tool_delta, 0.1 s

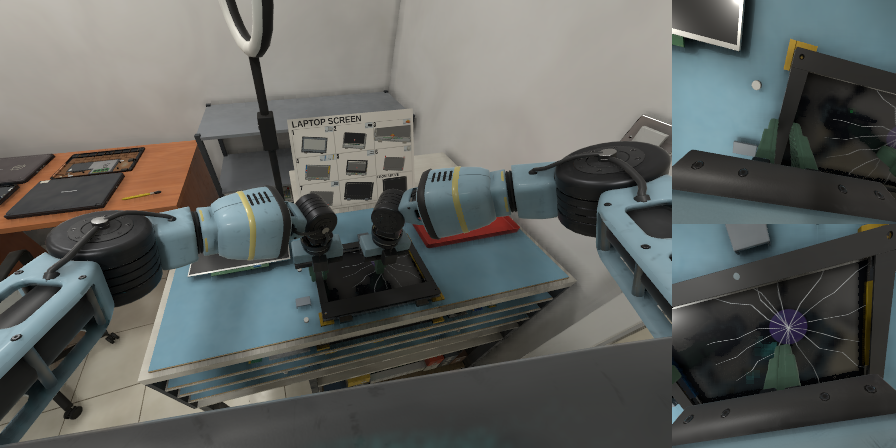R 116 561 396, 1 100 1, 98 -1 22, 0. L -44 552 369, -1 100 0, 97 1 22, 18. Base. Head -8 45. Camera 589, 0 71 71, 100 0 0

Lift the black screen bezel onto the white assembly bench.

R500501509500500500500 L501500494500500500482 B500500500 E499500
